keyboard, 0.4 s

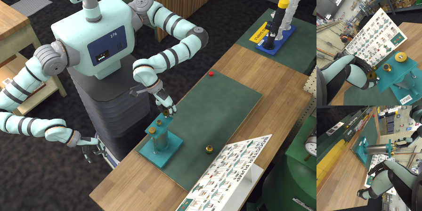R -296 980 472, 24 82 -52, 91 -1 42, 32, tips 13 8 105, 13 70 106, 5 37 62. L -19 890 619, 0 100 0, -83 0 56, 19, tips 13 -23 104, 18 -55 105, 3 -55 105. Base. Camera 1144, -4 80 59, 100 5 0

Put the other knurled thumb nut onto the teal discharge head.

R> x1 L> a1 f13 x15
